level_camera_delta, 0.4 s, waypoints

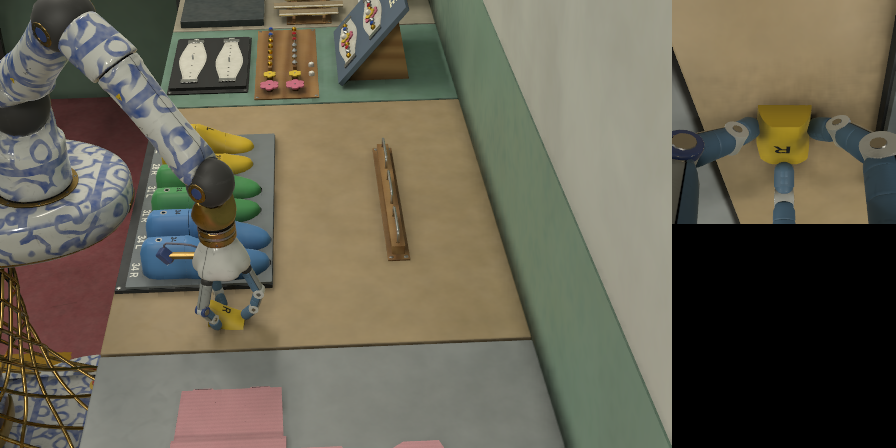R -196 1059 1312, 3 100 1, 55 -2 83, 43, tips 0 -30 147, 26 15 147, -24 14 146. Base. Camera 1078, -1 56 83, 100 2 0

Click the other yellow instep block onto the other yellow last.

R497433526500500500485t500508497i490492495m507495498 B500500500
